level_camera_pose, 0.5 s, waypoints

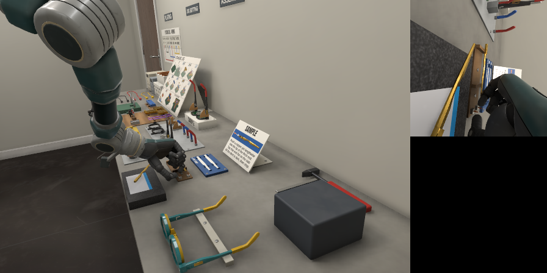R -95 367 689, 65 70 -28, 40 0 92, 7, tips 17 31 106, 18 62 108, 7 44 74, -10 40 66, -21 39 60. Base. Camera 382, -3 35 94, 100 7 0
R476592422565570472540500592007t500500500i500500500m500500500r500500500l500500500 B500500500

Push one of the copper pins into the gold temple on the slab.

R476592422565570472540500592000t500505500i501492500l500500499
